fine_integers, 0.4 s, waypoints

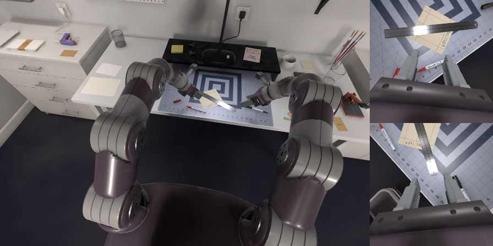R 635 -194 118, 31 47 -83, 83 -56 0, 50. L 645 65 119, 42 -40 -82, -69 -73 0, 51. Camera 14 11 786, 55 9 -83, 17 -99 0
63500,-19371,11829,-24385,-12958,-7492,4982,64521,6463,11861,26014,-10295,8179,5071

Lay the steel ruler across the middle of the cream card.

63524,-19523,11722,-24386,-12961,-7494,4982,64540,6467,11833,26015,-10295,8177,5070
